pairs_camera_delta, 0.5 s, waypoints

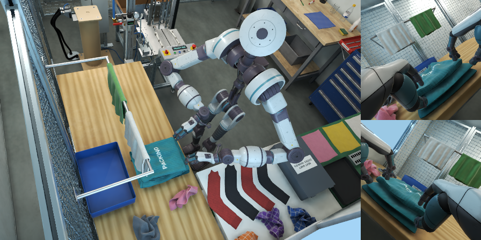R -10 125 1845, -59 69 41, -53 5 -85, 36, tips 21 30 153, 30 86 155, 6 86 154. L 66 285 1755, -71 44 55, 69 30 66, 36, tips 21 -30 153, 30 -86 155, 6 -86 155. Base. Camera 1669, 19 -54 -82

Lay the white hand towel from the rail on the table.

R: position x=+21 y=-32 z=-40 rotation rx=+0.0 ry=-0.1 rz=+0.1 grip=-1 thumb thumb_x=+0 thumb_y=+0 thumb_z=+0 index index_x=+0 index_y=+0 index_z=+0 middle middle_x=+0 middle_y=+0 middle_z=+0 | L: position x=+20 y=-32 z=-40 rotation rx=+0.0 ry=-0.4 rz=+0.2 grip=-1 thumb thumb_x=+0 thumb_y=+1 thumb_z=+0 index index_x=+0 index_y=+0 index_z=+0 middle middle_x=+0 middle_y=+0 middle_z=+0 | base forward=+0 left=+0 turn_left=+0.0
